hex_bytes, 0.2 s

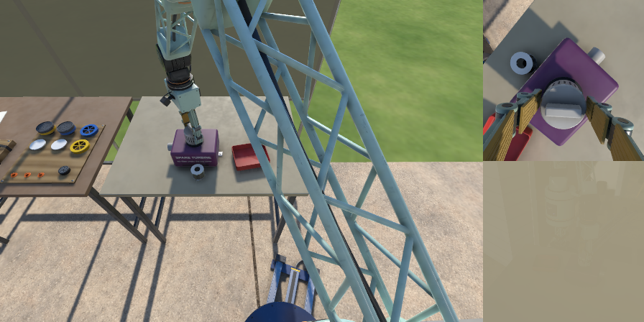R -211 682 680, 0 100 0, -56 0 83, 84. Base. Camera 832, 0 79 61, 100 0 0

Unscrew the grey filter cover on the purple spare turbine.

8008008008047FFBF2853800800800
